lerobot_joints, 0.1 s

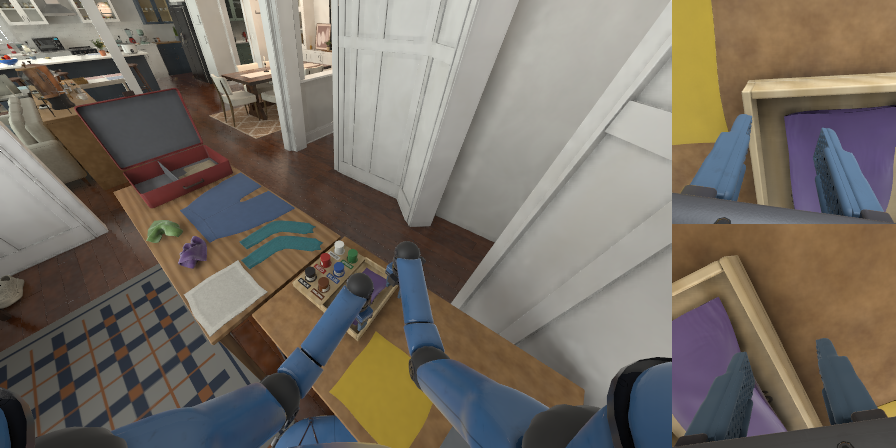R joints 4 20 82 -1 -102 -128, 550 -259 86, 0 0 -100, -83 -56 0, 50. L joints -39 19 83 1 -102 -17, 437 -94 86, 0 0 -100, 83 56 0, 50. Torso joints 725. Base. Camera 103 -20 877, 72 -2 -69, -4 -100 -1
{"right_j1.pos": 3.8, "right_j2.pos": 19.9, "right_j3.pos": 81.5, "right_j4.pos": -0.7, "right_j5.pos": -101.6, "right_j6.pos": -128.2, "right_grip.pos": 53, "left_j1.pos": -39.5, "left_j2.pos": 18.7, "left_j3.pos": 83.2, "left_j4.pos": 0.6, "left_j5.pos": -101.7, "left_j6.pos": -16.5, "left_grip.pos": 53, "t1.pos": 724.9, "forward.pos": 0.0, "left.pos": 0.0, "turn_left.pos": 0.0}

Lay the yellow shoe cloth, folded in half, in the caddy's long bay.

{"right_j1.pos": 5.0, "right_j2.pos": 14.1, "right_j3.pos": 90.0, "right_j4.pos": -0.7, "right_j5.pos": -104.1, "right_j6.pos": -121.4, "right_grip.pos": 53, "left_j1.pos": -39.8, "left_j2.pos": 16.3, "left_j3.pos": 86.6, "left_j4.pos": 0.5, "left_j5.pos": -102.6, "left_j6.pos": -24.2, "left_grip.pos": 53, "t1.pos": 724.9, "forward.pos": 0.1, "left.pos": 0.1, "turn_left.pos": 0.0}
